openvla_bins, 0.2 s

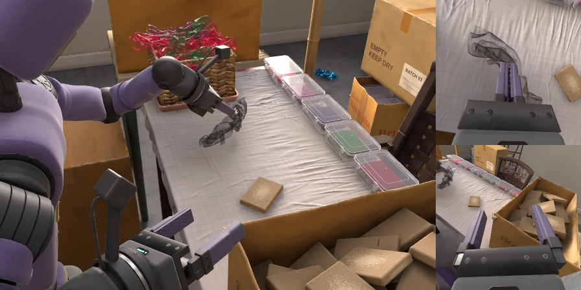R -12 88 462, 67 -38 64, 71 7 -70, 68. L 23 -79 958, 69 36 63, 40 54 -74, 2. Camera 605, 0 -81 -59

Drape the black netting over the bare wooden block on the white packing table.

128 128 128 128 128 128 255 135 138 112 128 135 131 20
